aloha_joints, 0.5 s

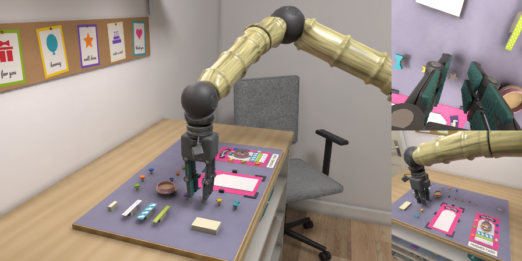R joints 117 6 66 94 117 70 -13, 677 192 67, 0 0 -100, 100 -1 0, 28. Torso joints 540. Camera 395 978 498, 33 -89 -31, -94 -35 -1
[2.038, 0.107, 1.153, 1.634, 2.043, 1.220, -0.219, 0.25, 0.540]

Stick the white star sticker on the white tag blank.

[2.028, 0.103, 1.145, 1.634, 2.036, 1.210, -0.209, 0.25, 0.540]
